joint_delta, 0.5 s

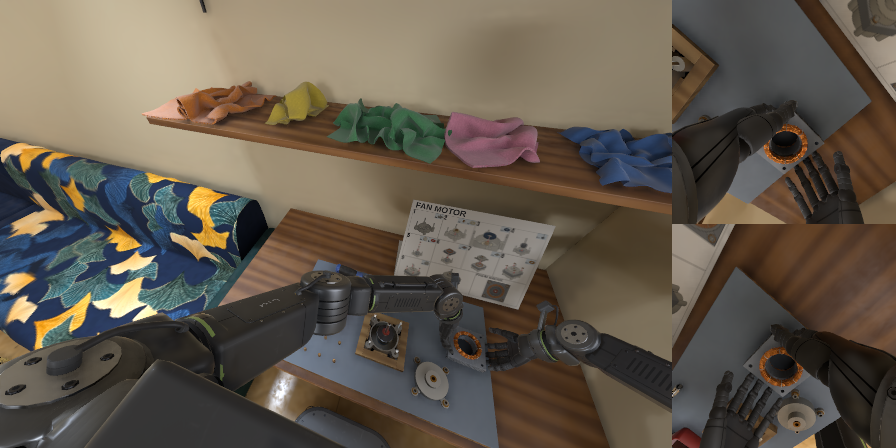R joints 64 61 -106 82 122 -42 89, 450 -275 107, 5 92 -38, -2 -38 -92, 30, tips 58 74 73, 27 112 90, 5 121 93, -18 113 90, -38 91 81. L joints 51 -13 -84 46 72 -50 141, 454 -247 105, -4 -92 -39, -1 -39 92, 31, tips 58 -74 73, 27 -112 89, 4 -122 93, -18 -114 90, -37 -87 85. Torso joints 841. Base. Camera 128 25 753, 66 23 -71, 33 -94 0

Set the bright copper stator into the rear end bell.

R521512486529524504496485t500500500i500489507m499484511r501488509l500500500 L499516507545495510518484t500500500i500512509m501518512r503514509l500497497 T501 B500500500
